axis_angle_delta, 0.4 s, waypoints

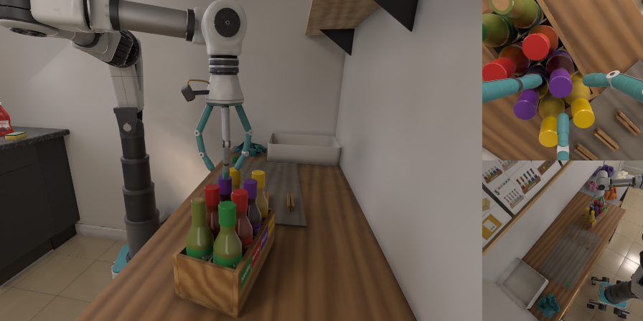R 352 -645 230, 0 3 -100, 5 100 3, 55, tips 0 -35 199, 30 17 199, -29 17 199. Base. Camera 301 -1200 427, 15 94 -30, 99 -15 1

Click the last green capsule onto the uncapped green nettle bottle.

position: 1.4 9.5 2.8; rotation: -0.02 0.01 -1.00 2.6; gripper: 5.6; thumb: 0.0 0.0 0.0; index: 0.0 0.0 0.0; middle: -0.1 0.0 0.0
base: 0.0 0.0 0.0
